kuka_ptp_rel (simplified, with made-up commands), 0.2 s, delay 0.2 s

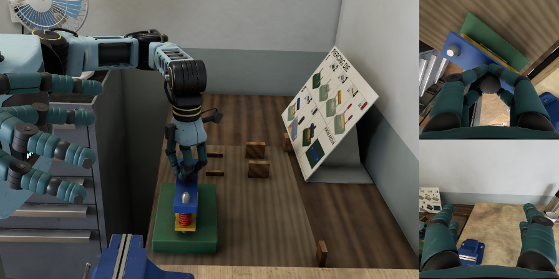R joints 16 63 71 143 -81 104 -60, 305 -345 500, 94 16 -29, 16 -99 -4, 112, tips 19 -66 131, 19 66 131, -19 66 131, -19 -66 131. L joints 78 45 -77 122 -95 98 19, 388 129 156, 0 0 -100, 57 -82 0, 0, tips 21 5 128, 19 -8 129, -19 -7 130, -19 10 130. Torso joints 705. Base. Camera 417 -717 704, 2 87 -48, 100 0 3

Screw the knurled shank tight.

R: PTP_REL {A1 0.03, A2 0.02, A3 0.05, A4 0.01, A5 0.06, A6 0.04, A7 0.04}
L: PTP_REL {A1 0.14, A2 0.17, A3 -0.15, A4 0.12, A5 0.05, A6 -0.29, A7 -25.96}
